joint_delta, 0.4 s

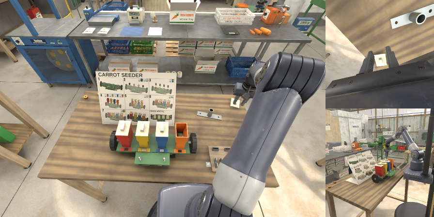R joints 26 48 65 1 61 -12, 575 -241 129, 9 -2 -100, 24 97 0, 32. Torso joints 534. Base. Camera 19 155 716, 65 2 -76, 4 -100 0

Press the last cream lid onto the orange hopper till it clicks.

R502656280497534555500 B500500500
